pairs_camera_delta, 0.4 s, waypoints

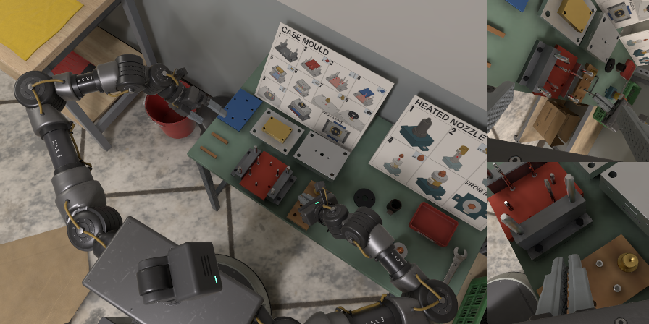R 193 116 1293, -33 -23 92, 84 -51 18, 4. L -101 -141 1246, 69 43 58, 67 -9 -74, 110. Base. Camera 1347, -2 -37 -93

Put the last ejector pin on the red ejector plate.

R: position x=-66 y=-44 z=-7 rotation rx=-0.2 ry=-0.1 rz=-0.2 grip=-4 | L: position x=+0 y=+0 z=+0 | base forward=+0 left=+0 turn_left=+0.0
